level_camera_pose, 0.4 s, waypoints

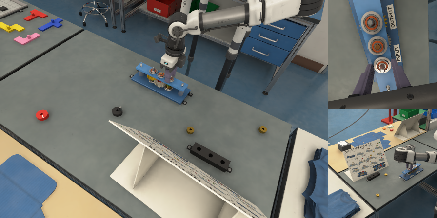R 76 581 621, -1 100 0, 50 0 86, 36. Base. Camera 662, 7 79 61, 100 -9 0
R519645405499600500550500586036 B500500500

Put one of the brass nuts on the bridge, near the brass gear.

R521632399499600500550500586052
